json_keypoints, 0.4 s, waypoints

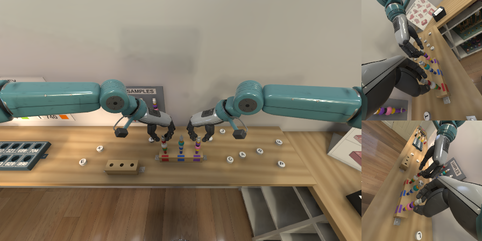R 452 -68 143, 0 0 -100, 37 93 0, 19, tips 15 30 125, 24 64 126, 7 63 125. L 454 68 142, 0 1 -100, -32 95 1, 17, tips 15 -31 124, 24 -63 125, 7 -63 125. Base. Head 0 45. Camera 135 0 548, 71 0 -71, 0 -100 0
{"right": {"points": [451.7, -67.9, 262.8, 445.0, -86.3, 142.9, 459.1, -50.3, 142.8], "thumb": [14.5, 30.1, 124.5], "index": [23.8, 64.0, 125.9], "middle": [6.6, 63.5, 125.3]}, "left": {"points": [453.3, 66.7, 262.4, 447.7, 85.6, 142.5, 459.8, 50.2, 142.2], "thumb": [15.4, -30.8, 124.1], "index": [23.8, -62.9, 124.9], "middle": [6.6, -63.4, 125.0]}, "base": [0.0, 0.0, 0.000], "head": [0.000, 0.785]}

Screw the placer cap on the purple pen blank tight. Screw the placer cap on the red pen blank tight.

{"right": {"points": [453.2, -67.4, 262.5, 458.1, -86.8, 142.6, 449.2, -49.0, 142.4], "thumb": [14.6, 30.2, 124.5], "index": [23.8, 64.1, 125.9], "middle": [6.6, 63.6, 125.3]}, "left": {"points": [452.0, 65.8, 261.9, 436.9, 78.0, 142.0, 467.0, 55.4, 141.8], "thumb": [15.5, -30.6, 124.2], "index": [23.8, -63.0, 124.9], "middle": [6.6, -63.6, 125.0]}, "base": [-0.1, 0.0, 0.000]}
